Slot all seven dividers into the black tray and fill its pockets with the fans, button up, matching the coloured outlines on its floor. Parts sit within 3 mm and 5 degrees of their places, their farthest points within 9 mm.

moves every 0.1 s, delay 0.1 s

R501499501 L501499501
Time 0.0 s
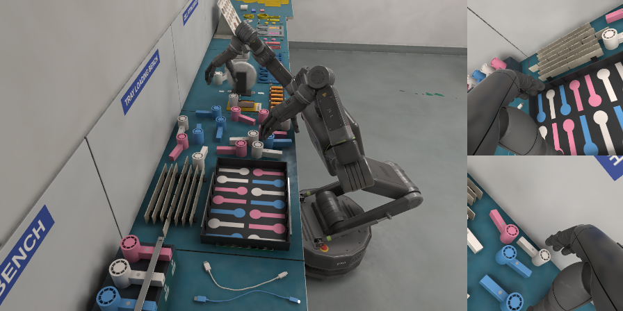C540 R489663571500600500401500485096t515488623i521606624m504606625r487607622l472604602e538660635 L541660473500600500599500516096t515512623i521394624m504394625r487393622l472396602e592666427

hold
Ri501500500r500489501l500498501
Ri502500500m501500500r500458494l502476507
Ri502500500m502500500r502437467l506446496
Rm502500500r503449447l507439468
Rr502477457l505461455
Rl501489465
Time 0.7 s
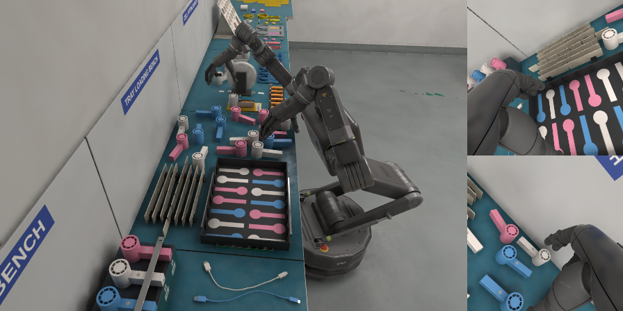C540 R489663571500600500401500485096t515488623i523606624m506606625r490540580l478541587e538660635 L540660473500600500599500516096t515512623i521394624m504394625r487393622l472396602e592666427

Rr500500496l500500486
Rr500500498l501500497
R501499500r500500498l501500498
R502500499499500500500r500500498
R502500496497500499500r500500498l500500498
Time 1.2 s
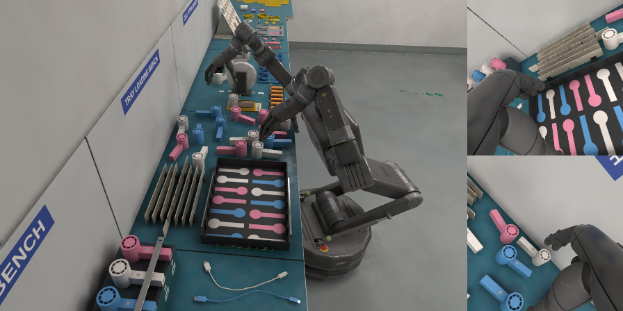C540 R489663571500600499401500485096t515488623i523606624m506606625r490539569l479538562e538660635 L540660473500600500599500516096t515512623i521394624m504394625r487393622l472396602e592666427

R503501494494501498500r500500498e500501501
R504502490492501497500l500500499e501501502
R506503488490501495500l500501499e501501503
R508503485487502494500r500501499e500502503
R510503482485503492500e500502504
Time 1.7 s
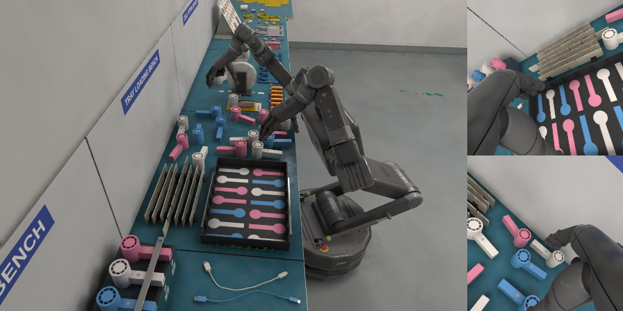C540 R491665565507599485401505486096t515488623i523606624m506606625r490540567l479539560e539660636 L541660473500600500599500515096t515512623i521394624m504394625r487393622l472396602e592666427

R511504479483504490500e500503504
R513502477481504489500e500502504
R515502476479505486500e500504505
R517499475478506483500e500503505
R518496474476508479500e500503505
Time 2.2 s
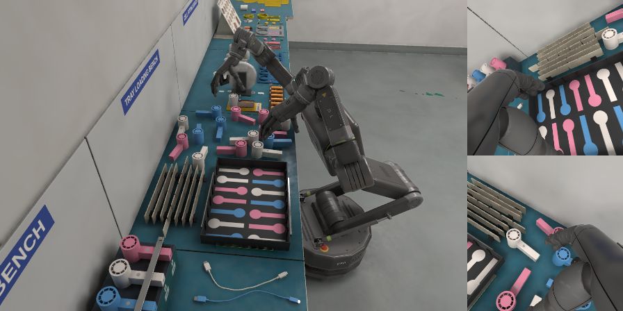C540 R498666551525584452403523490096t515488623i523606624m506606625r490540566l479539560e539661639 L540660473500600500599500516096t515512623i521394624m504394625r487393622l472396602e592666427

R520492473475509476500e501503506
R520491475474511472500e501505507
R519487476473512468500e501505508
R517482478473514464500e501505508
R515478481474514460500e501505508
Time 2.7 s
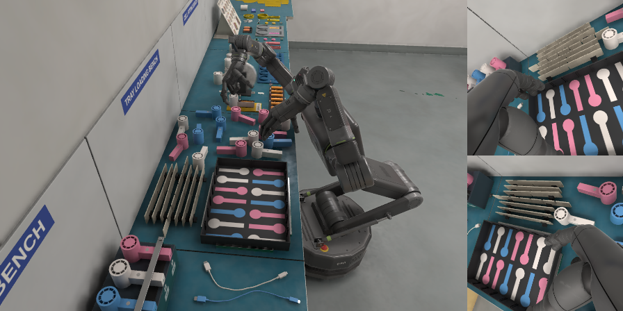C540 R508659537543535417424564488096t515488623i523606624m506606625r490540566l479539560e540663642 L540660473500600500599500515096t515512623i521394624m504394625r487393622l472396602e592665427

R511477485474515455500e501506508
R504475489475516451500e502506509
R498473493475516447500e502506509
R491474498476516443500e502506509
R484478503477516439500e502507509
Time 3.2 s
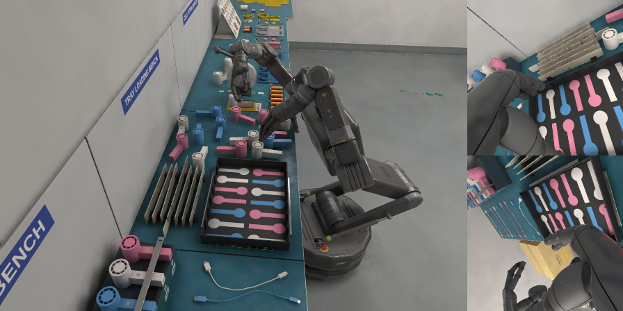C540 R507642531508460409501592460096t515488623i523606624m506606625r490540566l479539560e541665647 L541660473500600500599500516096t515512623i521394624m504394625r487393622l472396602e592665427

R477483507478515436500e502507509
R471490511477514432500e502508509
R466498514477513431500e502507509
R464508515478513430500
R464517512479513431500
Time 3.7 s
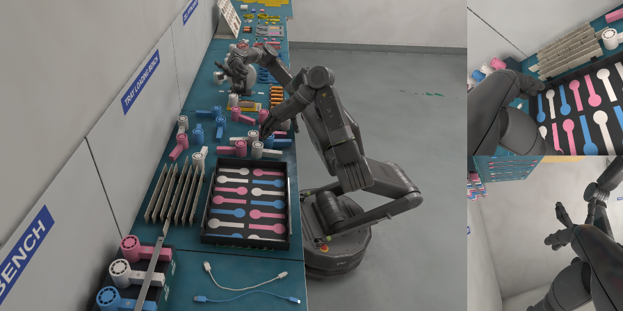C540 R489640537439461431562531428096t515488623i523606624m506606625r490540566l479539560e543668652 L540660473500600500599500515096t515512623i521394624m504394625r487393622l472396602e592665427

R468528505481514435500
R473537494485516442500
R481541483489518451500
R488540477493520462500e492484475
R493534476496521473500e493480469
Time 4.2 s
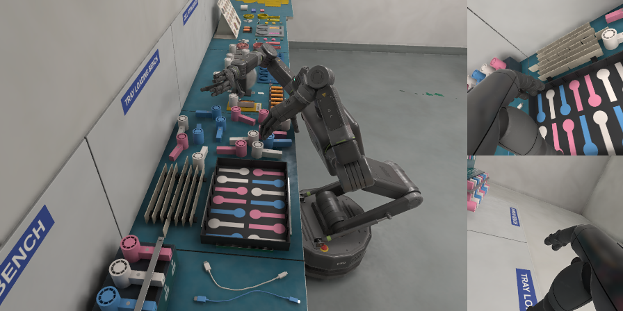C540 R475661534412523457531459414096t515488623i523606624m506606625r490540566l479539560e541665646 L540660473500600500599500516096t515512623i521394624m504394625r487393622l472396602e592666427

R496520480498522486500e495479467
R497508485505523498500e495481466
R499495491514521508500e496483467
R501488495522517513500e498486471
R503487498525512513500e498490476
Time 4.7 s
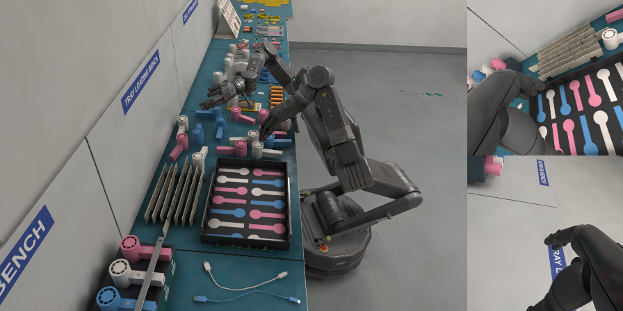C540 R473665528404528495497471404096t515488623i523606624m506606625r490540566l479539560e539656630 L541660473500600500599500516096t515512623i521394624m504394625r487393622l472396602e592666427

R505488500526510511500e499492479
R507488503525509508500e499493481
R508489510522512501500e499494482
R506490522509517490500e498497487
R504493535491523479500e497502496
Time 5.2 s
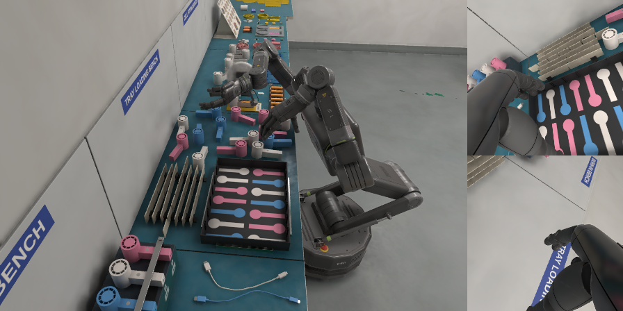C540 R475660532405520523478507403096t515488623i523606624m506606625r490540566l479539560e539652621 L541660473500600500599500515096t515512623i521394624m504394625r487393622l472396602e592665427

R501497545475527472500e495507505
R502499546468529471500e496508510
R504500542467528474500e496508511
R507500536469526477500e497508511
R508500531472525479500e497508511
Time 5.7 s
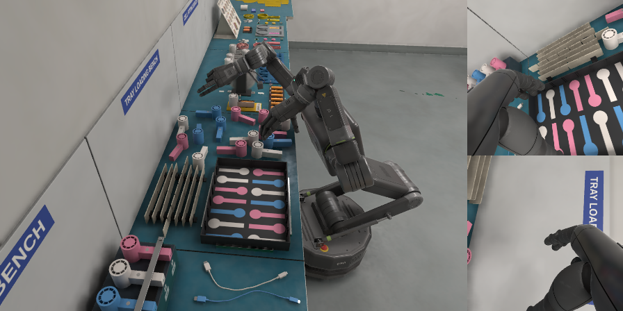C540 R478662554443574536434484427096t515488623i523606624m506606625r490540566l479539560e538656627 L540660473500600500599500516096t515512623i521394624m504394625r487393622l472396602e592666427

R508501528475523481500e497507509
R509500525478521482500e498506508
R509499523481519484500e498506508
R509499520484517485500e498506506
R509498517486516487500e499505506
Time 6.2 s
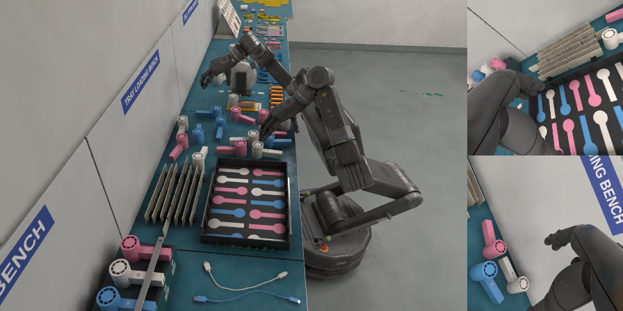C540 R484663565480596517408487462096t515488623i523606624m506606625r490540566l479539560e537659631 L540660473500600500599500516096t515512623i521394624m504394625r487393622l472396602e592665427

R508499515488513489500e498505505
R508498513490511491500
R507499511492509492500
R505499509494507494500
R504499506496505495500
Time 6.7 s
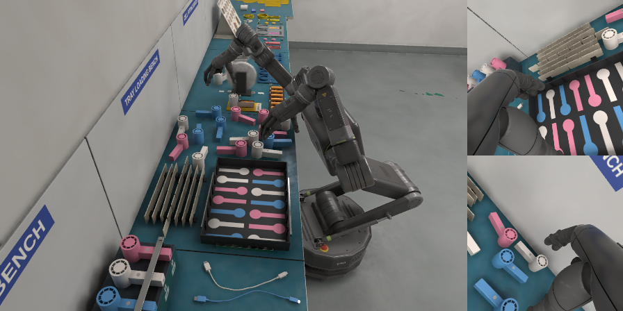C540 R488663570498600502402498482096t515488623i523606624m506606625r490540566l479539560e537661634 L541660473500600500599500516096t515512623i521394624m504394625r487393622l472396602e592666427

R503498504498503497500
hold
hold
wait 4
R502498501
hold
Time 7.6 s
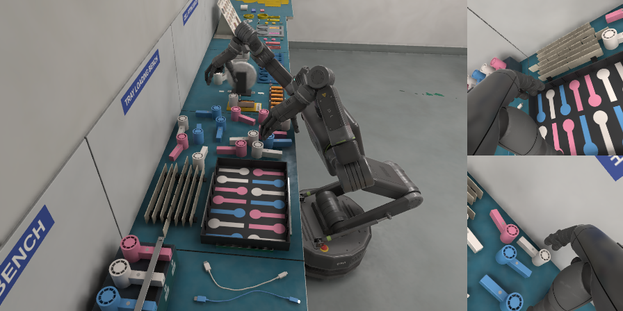C540 R488663571500600500401500484096t515488623i523606624m506606625r490540566l479539560e537661634 L540660473500600500599500516096t515512623i521394624m504394625r487393622l472396602e592666427

hold
hold
R501497501 L502497501
R503491501e494502496 L503491501500500501500e501494501
R505482501500500501500e492498494 L505483501e503486501
R506475501e495490493 L506476501e504479501
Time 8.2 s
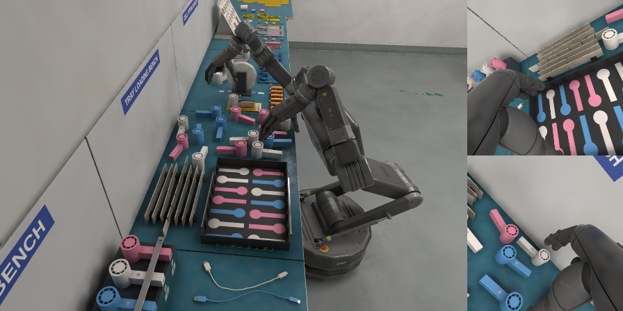C540 R489661571500600500401500484096t515488623i523606624m506606625r490540566l479539560e536660633 L541658473500600500599500516096t515512623i521394624m504394625r487393622l472396602e593663427

R505471502500501501500e498485492 L505471501499500501500e501476502
R502470501e499483490 L503470501e499475504
R500474501e500482492 L500473501e499477503
R499476501500500500500e502482494 L499476501e500478502
R500476500e503481494 L500476501e501478502
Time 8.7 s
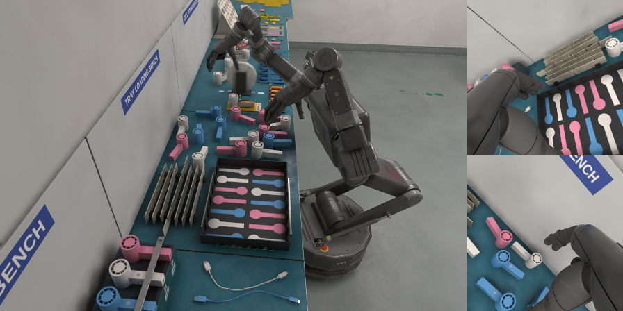C540 R491647572499600500401499485096t515488623i523606624m506606625r490540566l479539560e536651629 L543644473499600500599501515096t515512623i521394624m504394625r487393622l472396602e593650429

R500476500e504481494 L501476501e501479502
R500478501e503482495 L501477501e501480502
R500479501e503483494 L499478501e500481502
R499480500e503484494 L499480501e500481502
R499481500e503484494 L499480500e501481502
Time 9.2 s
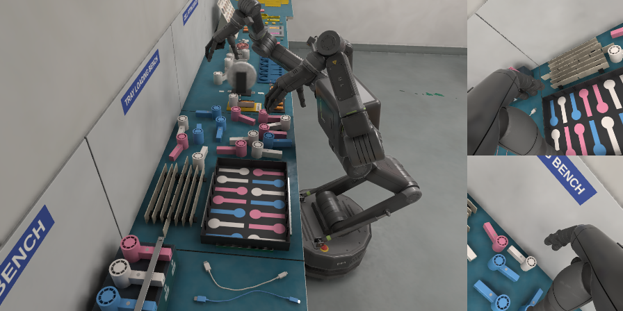C540 R490635572499600500401499485096t515488623i523606624m506606625r490540566l479539560e538641626 L542632473499600500599501515096t515512623i521394624m504394625r487393622l472396602e594640430

R499480500e502485493 L499479500e501481502
R499482501500500499500e501487492 L498481500501500499500e501482502
R498487501e500491493 L498486501e502484500
R498495501e497499493 L498493501
R499499500e497503495 L499498501
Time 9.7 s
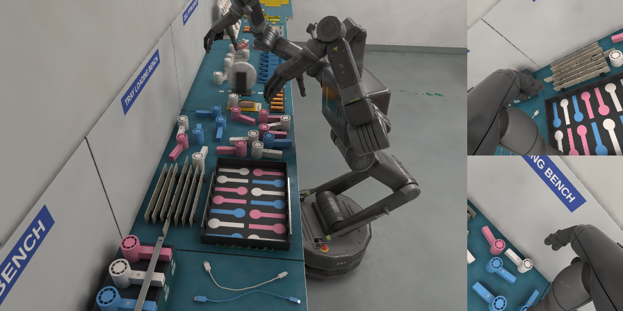C540 R489627571500600500401500485096t515488623i523606624m506606625r490540566l479539560e538636623 L541624473500600500599500515096t515512623i521394624m504394625r487393622l472396602e595631430

hold
R500498501500500500500
hold
hold
Rt500503501i500494501m500497500 L507504497500503500500
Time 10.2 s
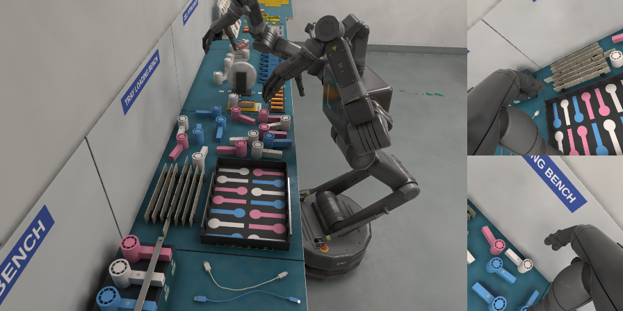C540 R488628571500600500401500485096t515488623i523606624m506606625r490540566l479539560e538637622 L540625473500600500599500515096t515512623i521394624m504394625r487393622l472396602e595631430

R502498501t500509501i500488501m500491500 L512512490500506500500e515512487
Rt500512501i501486501m500488500 L521524480500512500500e527525477
Rt500511500i501488500m500488500 L530534473500518500500e539537471
Rt500511500i500489500m500488500 L536541467500522500500e550546470
Rt500513500i500489500m500488500 L538545465500523500500e561547475
